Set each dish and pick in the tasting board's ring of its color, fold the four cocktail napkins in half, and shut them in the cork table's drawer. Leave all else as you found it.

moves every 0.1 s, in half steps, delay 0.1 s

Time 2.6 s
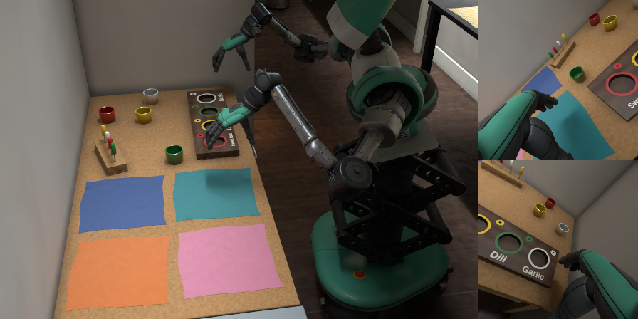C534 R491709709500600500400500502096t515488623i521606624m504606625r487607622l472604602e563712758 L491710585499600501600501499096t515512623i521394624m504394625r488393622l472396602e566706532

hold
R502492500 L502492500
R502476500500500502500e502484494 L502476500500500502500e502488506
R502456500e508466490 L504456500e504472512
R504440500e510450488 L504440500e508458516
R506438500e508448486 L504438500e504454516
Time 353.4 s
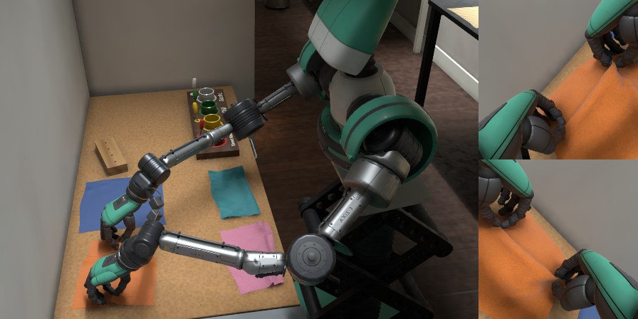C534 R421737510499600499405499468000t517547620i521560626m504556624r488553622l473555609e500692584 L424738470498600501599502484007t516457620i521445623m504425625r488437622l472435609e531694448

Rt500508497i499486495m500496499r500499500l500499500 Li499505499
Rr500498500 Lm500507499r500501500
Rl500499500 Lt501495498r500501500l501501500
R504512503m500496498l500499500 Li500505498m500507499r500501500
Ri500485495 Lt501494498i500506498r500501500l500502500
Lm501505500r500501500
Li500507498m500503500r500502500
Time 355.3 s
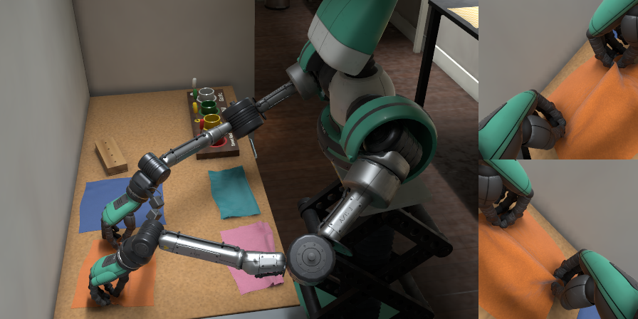C534 R422737510499600500405499468000t517547621i522559626m504554624r488551622l473552609e499691584 L424738469499600501599502484001t515458623i521445625m504438625r488447622l472445609e531694448

Ll500505500
Lt500496500m500505500
Lt500496500m500505500
Lm500505500
Lm500505500
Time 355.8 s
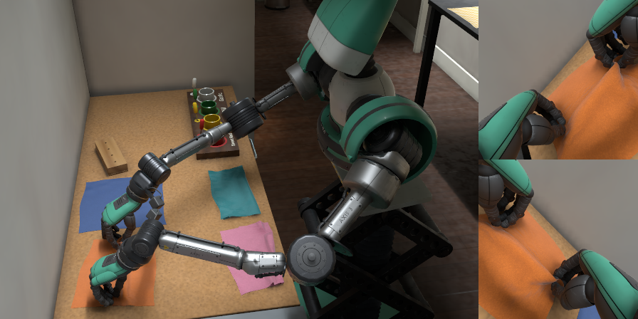C534 R422737510499600500405499468000t517547621i522559626m504554624r488551622l473552609e499691585 L424738469499600501599502484000t515455625i521443625m504445625r488453622l472451609e531694448

Lm500505500
Lt500504500i500503500m500499500r500494499l500493500
L500496500t500516499i500498500m500491499r500490500l499489501
L500490500t501517497i500492500m500485499r500483500l500482500
L500478500t501524497i500485500m500483500r500481500l500486500
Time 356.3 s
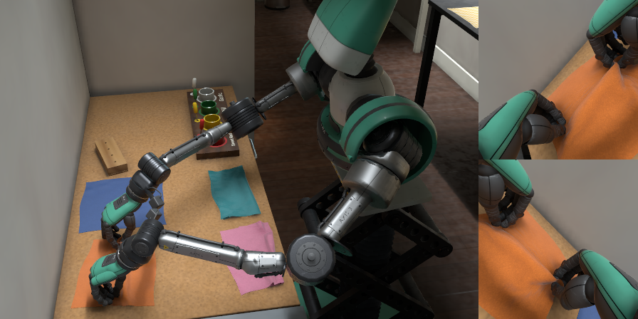C534 R422737510499600500405499468000t517547621i522559626m504554624r488551622l473552609e499691585 L424737469499600501599501484000t515458625i521444626m504446625r488448621l472446609e531694448

L500472500t500519499i500482500m500486500r500481500l501486500
L500472500t499518501i500482500m500485500r500481500l500484500
L500476500t499513502i500485500m500485500l500484500
L500482500r500489500l501488499
L500488500498500498500
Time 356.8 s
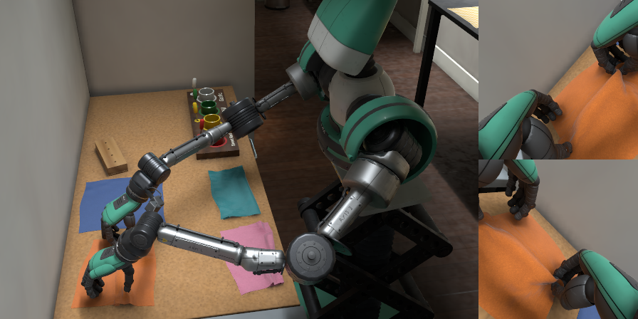C534 R422737510499600500405499468000t517547621i522559626m504554624r488551622l473552609e499691585 L424732469498600501599502484052t515488624i521420626m504422625r487421622l472421610e531692447

Lr500497500l500496500
hold
hold
R500500500
hold
hold
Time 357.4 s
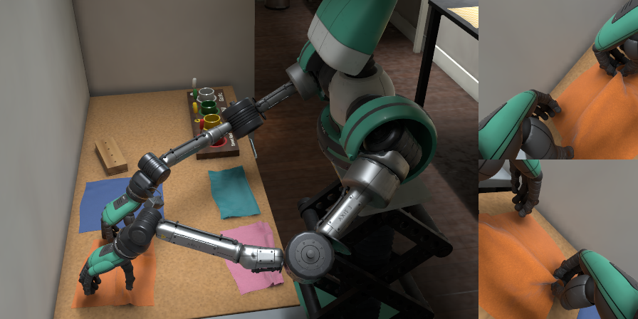C534 R421737510499600500405499468000t517547621i522559626m504554624r488551622l473552609e499691585 L424730469499600500599501484061t515491625i521416626m504416625r487415622l472413610e530692447

hold
L500502500t500497500i500503500m500503500r500503500l500502500
R500498500 L500504500i500501500m500501500r500504500l500504500
R500496500 L500510500t501491500i500504500m500502500
R500494500 L498512502t500497500m500502500
R500492500 L498514502t501494500i500504500
R498490500 L498514502t500502500i500501500
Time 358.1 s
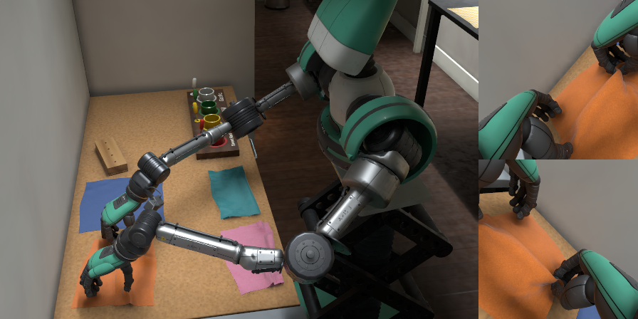C534 R421736510499600500405499468000t517547621i522559626m504554624r488551622l473552609e499691584 L424732469500600500599500484052t515485625i521419626m504418625r487419622l472417610e530692447

R498490500 L500516500
R498492500 L500516500
R500494500 L500512500t500501500
R500496500 L500508500
R500496500 L500506500
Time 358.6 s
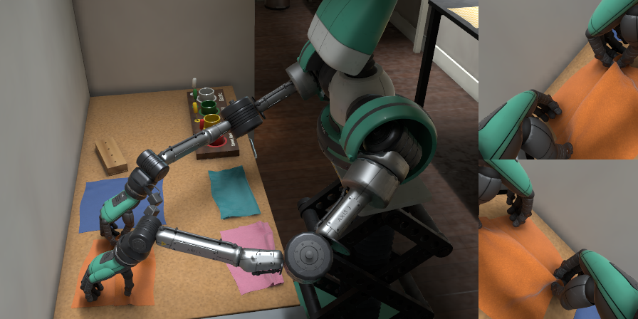C534 R421735510499600500405499468000t517547621i522559626m504554624r488551622l473552609e499690584 L424736470500600500599500484052t515487625i521420626m504419625r487419622l472417610e530693448

L500504500
hold
hold
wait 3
L500502500
L500504500
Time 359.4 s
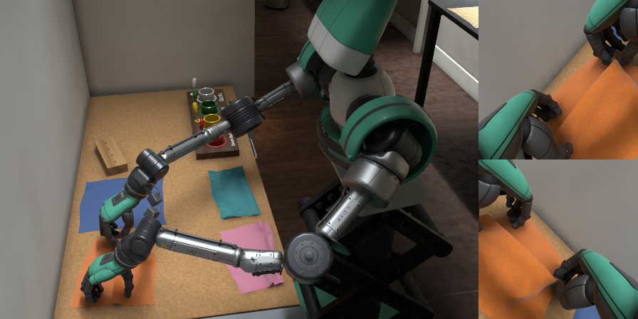C534 R421734510499600500405499468000t517547621i522559626m504554624r488551622l473552609e499690584 L423737470499600500599501484052t515487625i521420626m504419625r487419622l472417610e530694449

L500506500
L500506500
L502506500
L502508500
Li500499500
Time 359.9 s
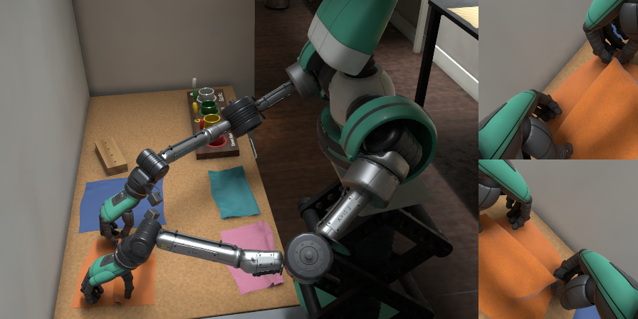C534 R421734510499600500405499468000t517547621i522559626m504554624r488551622l473552609e499690584 L423738469499600500599501484052t515486625i521420626m504419625r487419622l472417610e530694449

hold
R500500500
hold
Lm501501501
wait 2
Lt500495500i500505500m500505500r500505500l500504500
hold
L504510501i500505500m500505500r500505500
L506510501t500495500i500505500m500501500r500505500l500503500
Li500506500r500505500l500504500
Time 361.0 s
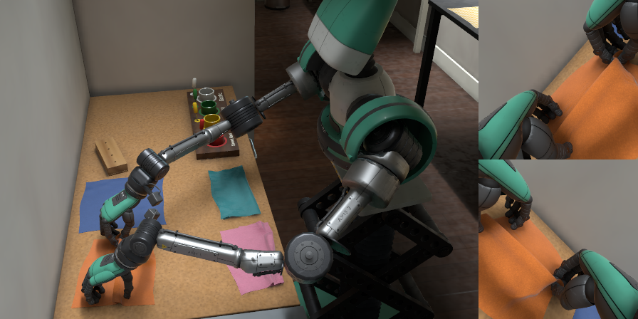C534 R421734510499600500405499468000t517547621i522559626m504554624r488551622l473552609e499690584 L423738470499600500599501484048t515486625i521424626m504421626r487424622l472421610e530694449

L506508501t500495500i500506500r500506500
L506510501t500495500i500506500m500501500r500506500l500504500
Lt500494500i500506500r500506500l500504500
L506510501t501494500i500507500r500506500l501504500
L506510501t501493499i500503499r500506500l501505500
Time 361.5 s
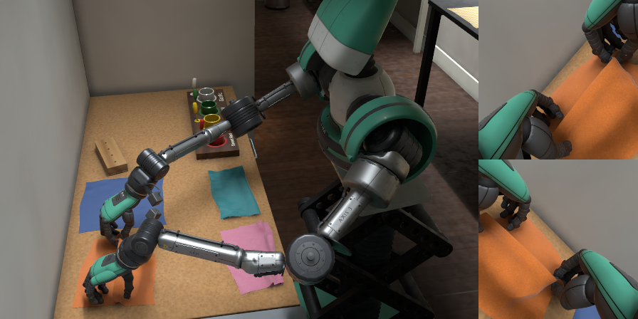C534 R421734510499600500405499468000t517547621i522559626m504554624r488551622l473552609e499690584 L424737470499600500599501484043t514482625i521430626m504420626r488432622l472426610e531694448

L506510501t500493500r500506500l500505500
L508510501500500498500t500494500r500506500l500505500
Lt500495500r500506500l500505500
L504508499t501494500r500506500l500506500
L504508501t501494499i500499500r500506500l500506500
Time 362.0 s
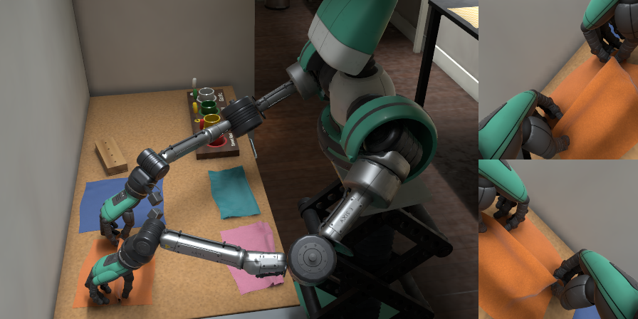C534 R421734510499600500405499468000t517547621i522559626m504554624r488551622l473552609e499690584 L425738470499600500599501484033t514474625i521432625m504420626r487441622l472434610e532695448

Lr500506500l500506500
L504508501t500494499r500506500l500506500
Lr500506499l500506500
L504508501l500506500
L504508501t500495500m501501500l500506499
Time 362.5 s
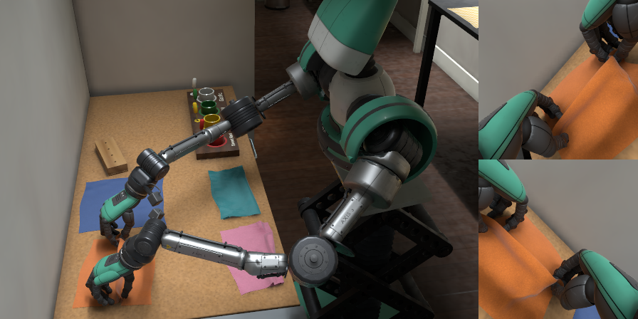C534 R421734510499600500405499468000t517547621i522559626m504554624r488551622l473552609e499690584 L426738470499600500599501484030t515470624i521431625m503419626r487450622l472443610e532695447

L504508501l501506499
L504508501t501495500
L504510501t501494500
Lt501494499
L502508500i500502500m500502500r499486501l498491501
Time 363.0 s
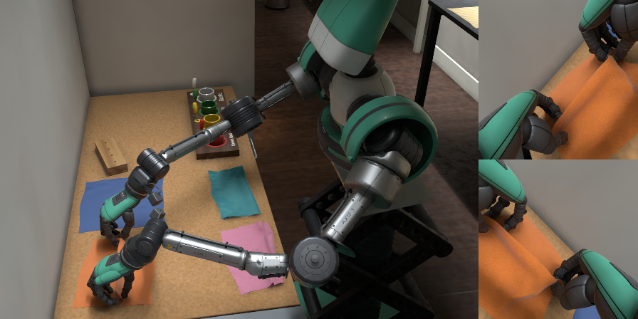C534 R421734510499600500405499468000t517547621i522559626m504554624r488551622l473552609e499690584 L426737470499600500599501484027t514467625i521431625m504419626r487452621l473451609e533695447

Lt502487496i500506499m500505499r500479500l500479500
Lt503480493i500510498m500507499
L500508500t502481493i500509498r501490500
Li500506498m500506499r500498500l500497500
L504508501i499506498m500506499
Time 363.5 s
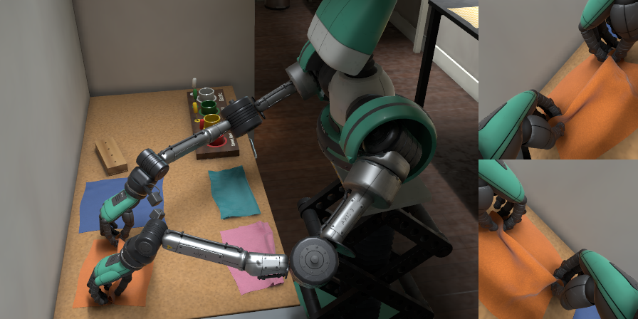C534 R421734510499600500405499468000t517547621i522559626m504554624r488551622l473552609e499690584 L426738470498600500599502484006t516451620i521438624m504423625r487432621l473430609e533695447

Lr500501500
hold
L504508501
L504510499
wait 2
L502504500500500498500
L504508499
hold
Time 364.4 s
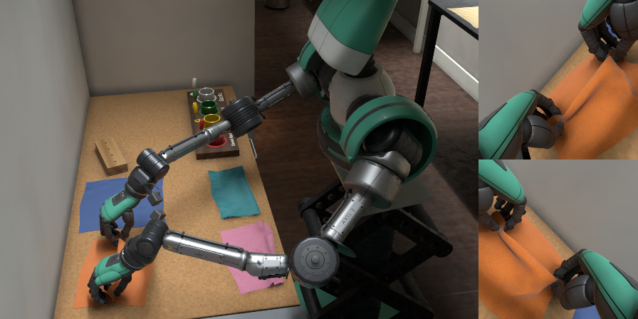C534 R421734510499600500405499468000t517547621i522559626m504554624r488551622l473552609e499690584 L426738470498600500599502484005t516451620i520438624m504424624r487433622l472431609e533695447

Lr500501500l500501500
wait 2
L502506498
hold
Lt501493497
L502504498
hold
L502502498m500501500
Li500508498
L502500500
L502498500t501493497
L502496500r500501500
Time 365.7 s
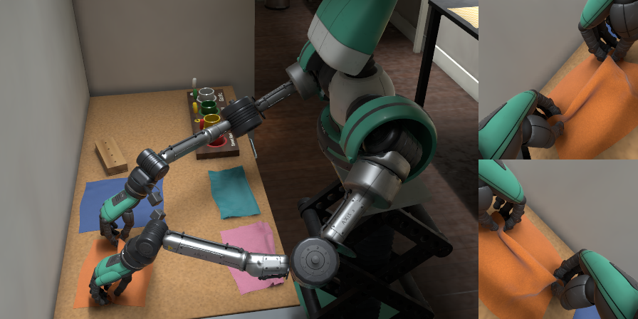C534 R421734510499600500405499468000t517547621i522559626m504554624r488551622l473552609e499690584 L426738470498600500599502484002t516450620i521437624m504429624r487434621l472432609e533695447

L502494500t501492497
L500492500m500501500l501501500
L500492500
L500492500t501492496i500509498
L500492500m500501500r500501500l500501500
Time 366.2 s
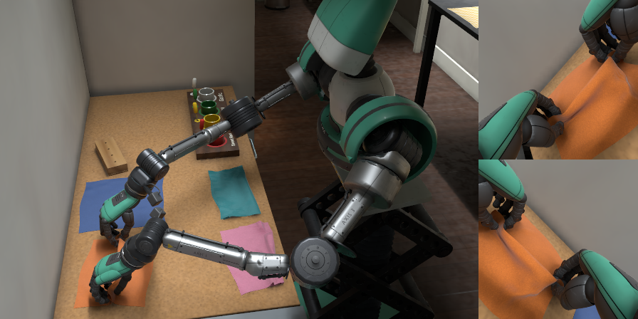C534 R421734510499600500405499468000t517547621i522559626m504554624r488551622l473552609e499690584 L426737469499600500599501484002t516450621i521437625m504429624r487435621l473432609e533695446

L500492500
Lt501491496
Li499509497l500501500
hold
Lm500501500
hold
R500496500 L502496500
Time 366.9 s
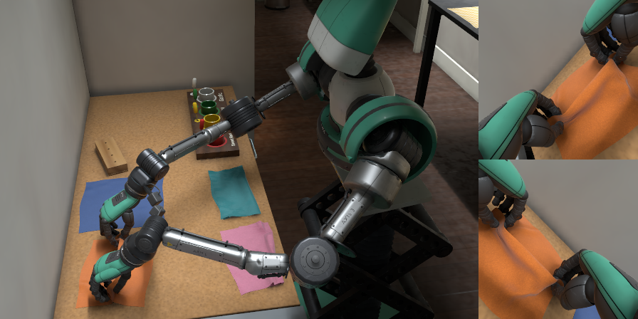C534 R421734510499600500405499468000t517547621i522559626m504554624r488551622l473552609e499690584 L426735470499600500599501484000t515449621i521437625m504431624r488436621l473434609e533694446

R500492500 L502492500r500501500
R500486500 L500484500i500510497
R500478500500498500500 L500476500500498498500
R500470500 L500470500
R502468500500498498500 L502468500
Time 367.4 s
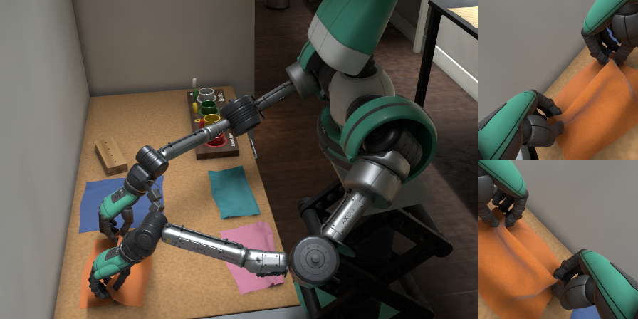C534 R421731510499600500406499467000t517547621i522559626m504554624r488551622l473552609e498689585 L427732469500600500599501485000t515449621i521437625m504431624r488437621l473434609e533693446

R502468502 L504466501498498500500
R502468502502498500500 L504466501
R504466501500498500500 L502466500500498498500
R504466501500496500500 L502466500500498498500
R504466501 L504466501500496500500
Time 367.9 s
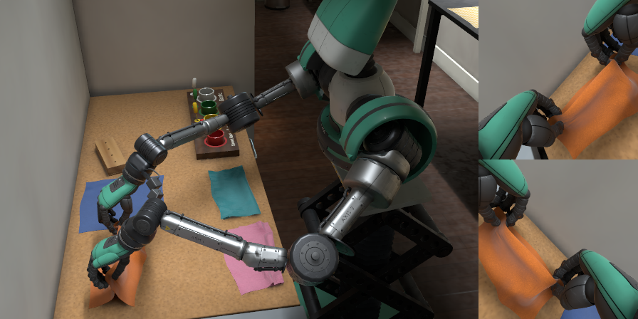C534 R422723510500600500406500465000t517547621i522559626m504554624r488551622l473552609e497687585 L427724469500600500599500486000t515449621i522437625m504431624r488437621l473434609e532691445

R504468501 L506466501
R508468501500498500500 L508466499500498500500
R510470501 L508466501
R514472502500498500500 L512470502500498500500
R520474503500498498500 L518472504500498500500
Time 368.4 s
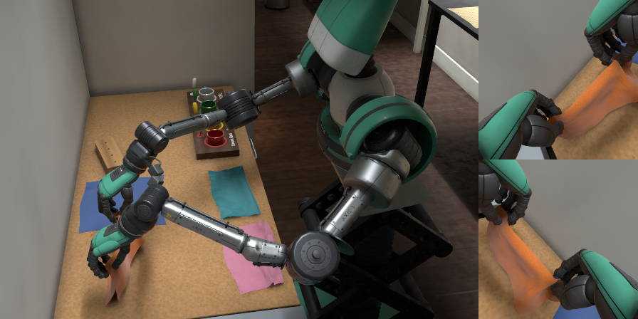C534 R423715510500600500407500464000t517547621i522559626m504554624r488551622l473552609e496685586 L429716470500600500599500488000t515449621i522437625m504431624r488437621l473434609e531689444

R524478503 L524478503
R528484504 L528482504
R530490504 L530488504
R534496504 L532492504
R534498504 L534496504
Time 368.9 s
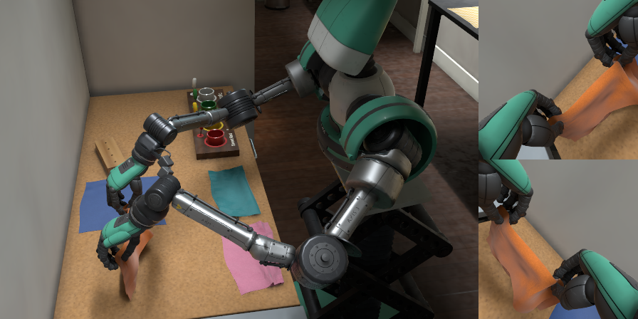C534 R430711511500600500407500463000t517547621i522559626m504554624r488551622l473552609e496686589 L435711470500600500599500489000t515449621i522437625m504431624r488437621l473434609e535688441

R532498504e501510520 L533498506
R532498504e502508518 L534498504
R531498506 L534500504
R534500504 L532498504
R532498504 L532500504
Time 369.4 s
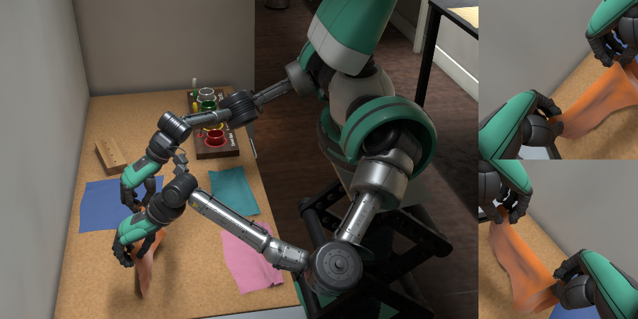C534 R438711513500600500407500463000t517547621i522559626m504554624r488551622l473552609e497689594 L443711472500600500599500489000t515449620i522437625m504431624r488437621l473434609e541689437

R528500504 L530498504
R524498503 L526498503
R518498502 L518498504
R512498502 L512500502
R506500501 L506500501
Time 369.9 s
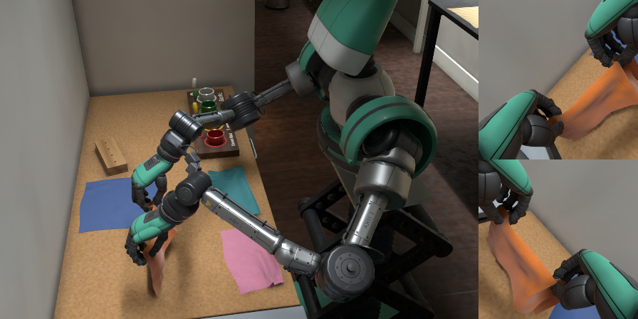C534 R444710513500600500407500463000t517547621i522559626m504554624r488551622l473552609e498692596 L449710473500600500599500489000t515449621i522437625m504431624r488437621l473434609e546689434

hold
hold
hold
hold
hold
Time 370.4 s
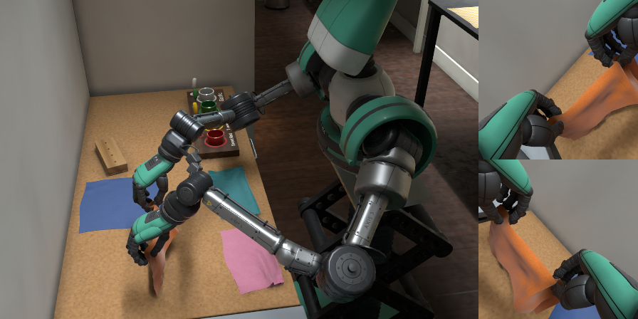C534 R444710513501600500407501463000t517547621i522559626m504554624r488551622l473552609e498692596 L450710473500600500599500489000t515449620i522437625m504431624r488437621l473434609e546689433

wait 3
R502500500 L502500500
R504502501 L504502501e505494495
R508504501 L508504501
R514510502 L514510502
R520516505 L520516503
R524522505499500504500 L524522503500500502500
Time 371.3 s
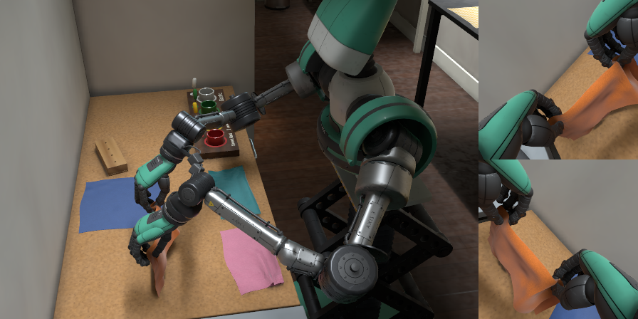C534 R445711513501600500407501463000t517547621i522559626m504554624r488551622l473552609e498693597 L451712473500600500599500489000t515449620i522437625m504431624r488437621l473434609e547689432

R524524503499500506500 L524524503499500504500
R524524501499500506500 L522526503499500506500
R522524503499500506500 L520524503499500506500
R522524503499500506500 L522524503499500506500
R524524503499498508500 L524524503499500508500
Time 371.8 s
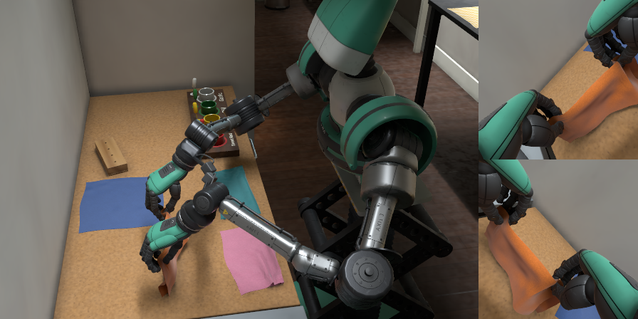C534 R451717514496600499407496463000t517547621i522559626m504554624r488551622l473552609e501698601 L456718473496600500599504489000t515449620i522437625m504431624r488437621l473434609e555689430

R524522503498500512500 L526524503499498510500
R526524503498500514500 L526522503498500514500
R526522503498500514500 L526522503498500514500
R527522506498500512500 L526522503496500514500
R528522504498500512500 L528522504496500514500
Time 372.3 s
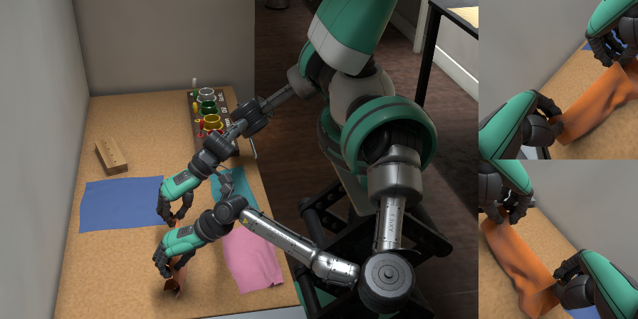C534 R456723515486599498408487463000t517547621i522559626m504554624r488551622l473552609e505703605 L462723474487599499599513489000t515449620i522437625m504431624r488437621l473434609e564688426

R528522504498500514500 L528520504498500514500
R528520504498500514500e513512520 L528520504498500514500
R528520504498500514500e513510520 L528520504498500514500
R528520504498500512500e514512518 L528520504498500514500
R530518504498500512500 L530518504498500512500
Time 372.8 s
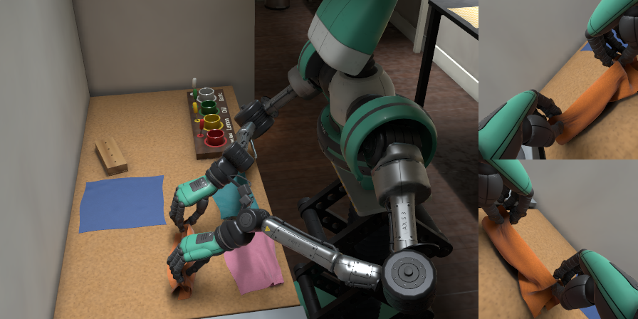C534 R463729516475597497410475463000t517547621i522559626m504554624r488551622l473552609e509707610 L469729475475597496596525489000t515449620i522437625m504431624r488437621l473434609e574685424

R530518504498500514500 L530518504498500514500
R530516504498500516500 L530516504498500516500
R530516504498500514500 L529516506498500514500
R530514504499500510500 L529514506498500512500
R526514505499500508500 L524512503499500508500
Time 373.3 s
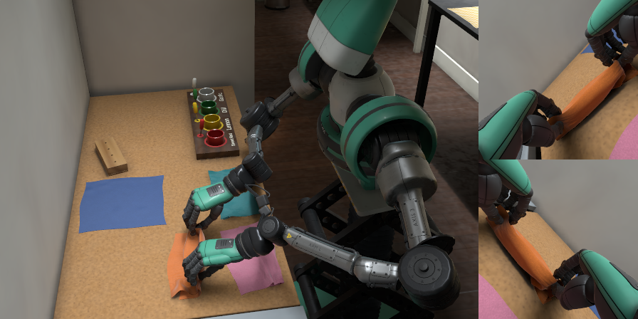C534 R470733517463593495414464464000t517547621i522559626m504554624r488551622l473552609e513710613 L476733476463593495593536489000t515449620i522437625m504431624r488437621l473434609e581680422

R520510503499500506500 L520510503499500506500
R514506502499500504500 L514506502499500504500
R508502501 L510504501
R504502501500500502500
L500500500
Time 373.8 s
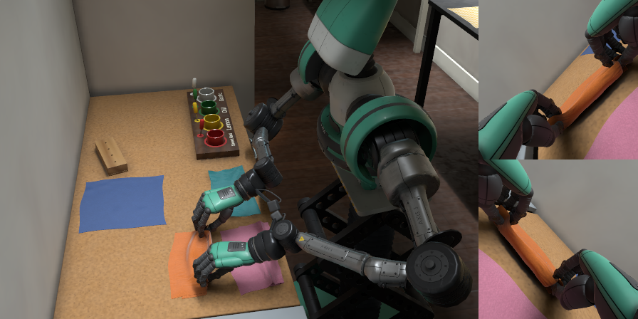C534 R474735518459591494416460464000t517547621i522559626m504554624r488551622l473552609e516712615 L480735477459591495591540488000t515449620i522437625m504431624r488437621l473434609e585678422

hold
hold
R500498500t500506497i498488495m500498499r499501500l500502500 L500498500500500502500t501494497i499508497
R500496500t499495501i499497498m500505501r499508501l499507501 L500496500t500507501i499503499m500500501r500497500l500498500
R500494500t498483503i499507499m500513501r500512500l499515501 L502494500t500521503i499496500r500495500l500495500
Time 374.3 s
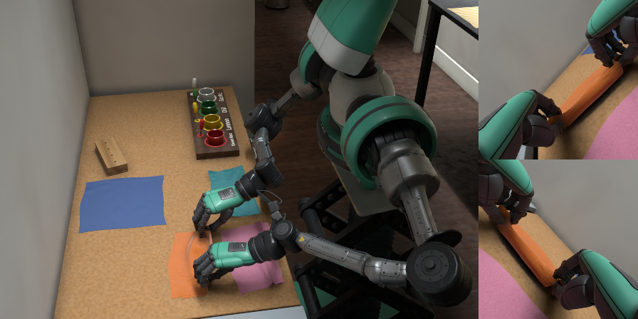C534 R474735518458591494416459464000t517547621i522559626m504554624r488551622l473552609e516712615 L480735477458591494591541488000t515449620i521437625m504431624r488437621l473434609e585678422

R500492500t498479504i500510500m500513501r500517500l500515500 L500494500t500525504i500494500r500494500l500495500
Rt499481503i500512501m500511501r500511499l501509499 L500496500t500521503i500492501
R500496502t500491501i500506500r500507500l501507499 Li500496500
Rt500497500 L502498500t500504500i500499500
hold
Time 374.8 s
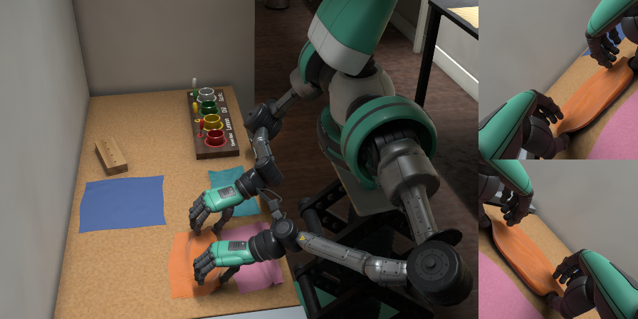C534 R474734518458591494416459464029t515525625i521569626m504568625r487568622l473568609e516712615 L480734477458591494590541488029t515475624i521431625m504431625r487430621l472429609e585677422

Rr500501500
hold
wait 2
R504498501500500498500 L502498500500500498500
R506498501501500496500 L506498501501500494500
R512498502501500490500 L510498501501500490500
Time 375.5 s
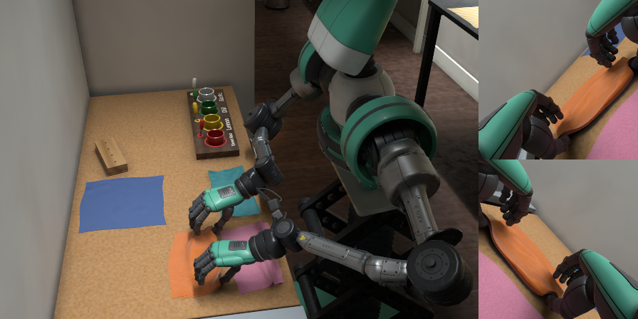C534 R474734518459591494416459464029t515524624i521569625m504569626r487570622l473571609e516712615 L481734477458591495591541488029t515476624i521431625m504431625r487430621l472429609e584677421

R516498502502500486500 L514498502502500488500
R518496502502500484500e494496497 L518498502502500484500
R518496502502500484500 L520496503502500484500
R516492502502500484500 L518492502502500482500
R514488502502500484500 L514488502502500484500
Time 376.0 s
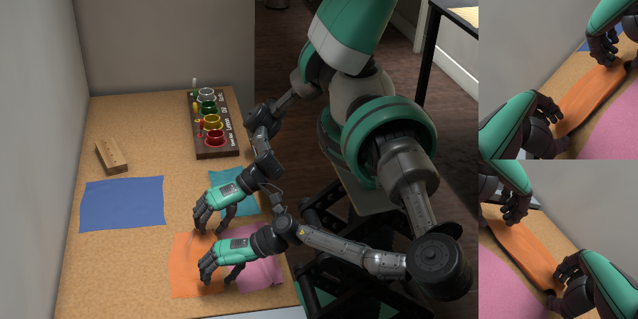C534 R478734518469595496412469464029t515524624i521569625m504569626r487570622l473571609e515712614 L484734477469595496594531489029t515476624i521431625m504431625r487430621l472429609e583671420

R508480501502500484500 L508480501502500484500
R504474501502500482500 L506474501502500482500
R502470500502500484500 L502470502502500482500
R502470500502500484500 L502470500502500484500
R502474500502500486500 L502472500502500486500
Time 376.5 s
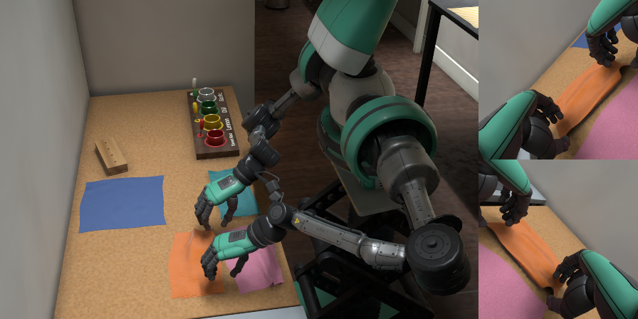C534 R481729519483598497409483463029t515524624i521569625m504569626r487570622l473571609e514711611 L487729478483598498598517489029t515476624i521431625m504431625r487430621l472429609e581666419

R502476500502500488500 L504476501501500490500
R500484500 L502484502501500492500
R500490500503500496500 L502490500
hold
hold
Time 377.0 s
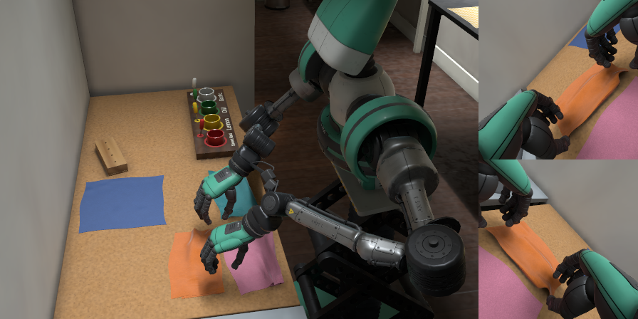C534 R481724519491600499408491463029t515524624i521569625m504569626r487570622l473571609e512710608 L488724478491600499599509490029t515476624i521431625m504431625r487430621l472429609e580667419

hold
R493498507t500494500i500506500m500506500r500506500l500506500 L491498507500500498500t500506500i500493500m500493500r500494500l500493500
R482494516500500498500t500489500i500511500m500511500r500511500l500509500 L480496513t500512500i500488500m500488500r500488500l501490500
R464490529501500496500t500484500i500516500m500516500r500516500l500516500 L462492527500500498500t500517500i500483500m500483500r500484500l500483500
R448488540t500482500i500517500m500517500r500517500l500516499 L449488538501500496500t500518500i500482500m500482500r500482500l500484499
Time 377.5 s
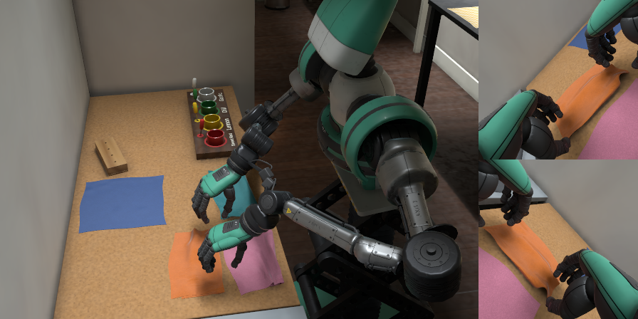C534 R480724520492600499408492463039t515520624i521574625m504574626r487575622l473576609e512710609 L486724479492600499599508490040t515480624i521426625m504425625r487425622l473423609e579673420

R437488546501500496500t500484500i500515500m500515500r500515500l500514498 L439486546t500515500i500485500m500486500r500486500l500488498
R435486550501500496500e489478541 L435484548501500496500r500491500l500493497
R435486552501500496500l500504499 L435486550501500496500
R437488552501500496500 L437488552501500496500
R438494554 L439494552l500500501
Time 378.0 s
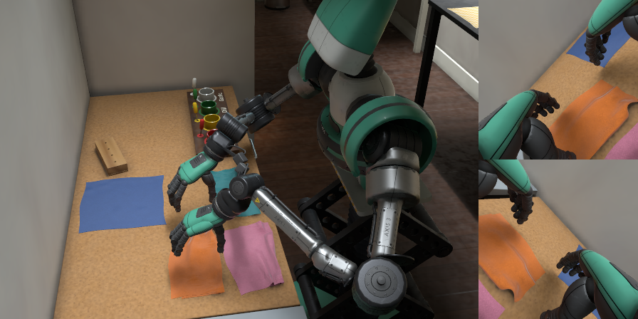C534 R466720531495600500407495463079t515499625i521594625m504594626r487594622l472594607e509705618 L471720490496600500599504490079t515500624i521406625m504406625r487405622l472405607e560696432

R438498554500500498500 L439498552500500498500
R440502557 L440502555l500501500
R440504557 L440504555l500499500
R440506557500500498500 L440506555500500500500
R440506557 L440504555
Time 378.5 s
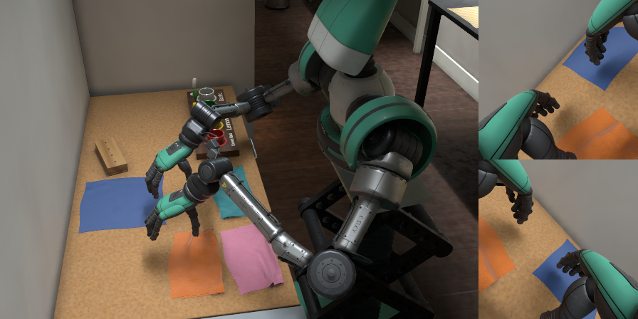C534 R450720545497600500407497462080t515499624i521594625m504594626r487594622l472596607e510702626 L456720503498600500599502489080t515501624i521405625m504406625r487405622l473407608e541702446

R440504557 L440504557500500500500
R440506557 L440504555500500500500
R440506557500502500500 L440504555
R440504557500502498500 L440506555502500500500
R442504557 L440506555502500498500
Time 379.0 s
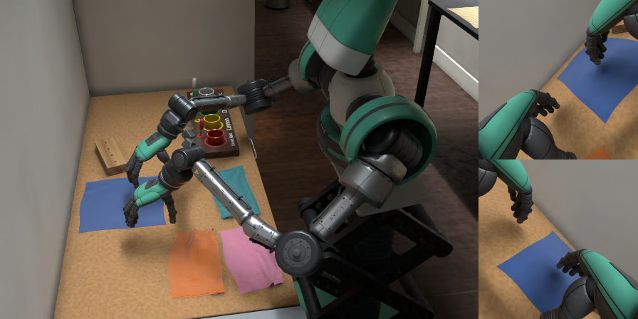C534 R435722559499600500407499462080t515499624i521594625m504594626r487594622l472596607e510698632 L441722517499600499599501489080t515501624i521405625m504406625r487405622l472404607e527701461

R440506557 L441508553
R441514553500500500500 L439512550e460474557
R439522546e488486498 L439522546e466474556
R440532539 L441534537
R445542531 L448544529501498504500
